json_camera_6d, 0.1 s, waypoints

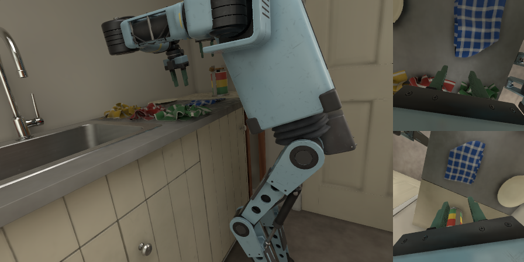R 59 -412 1109, 13 96 25, -99 14 -1, 44. L -73 -226 978, 22 89 39, 81 6 -58, 50. Base. Camera 1064, -12 -96 -26
{"right": {"position": [0.059, -0.412, 1.109], "rotation": [0.041, 0.251, -0.967, -0.990, 0.138, -0.006], "gripper": 0.044}, "left": {"position": [-0.073, -0.226, 0.978], "rotation": [0.540, -0.445, 0.715, 0.814, 0.058, -0.578], "gripper": 0.050}, "base": [0.000, 0.000, 0.000]}

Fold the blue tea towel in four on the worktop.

{"right": {"position": [0.066, -0.414, 1.109], "rotation": [0.038, 0.244, -0.969, -0.992, 0.127, -0.007], "gripper": 0.044}, "left": {"position": [-0.067, -0.228, 0.976], "rotation": [0.540, -0.449, 0.712, 0.815, 0.065, -0.576], "gripper": 0.050}, "base": [-0.033, -0.017, -0.033]}
